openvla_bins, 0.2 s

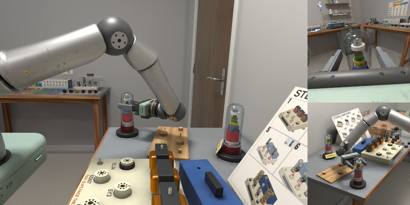R -114 7 865, -89 -12 44, 46 -18 87, 78. Camera 1125, 2 -98 -21

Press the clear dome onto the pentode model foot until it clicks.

143 122 119 128 128 128 180
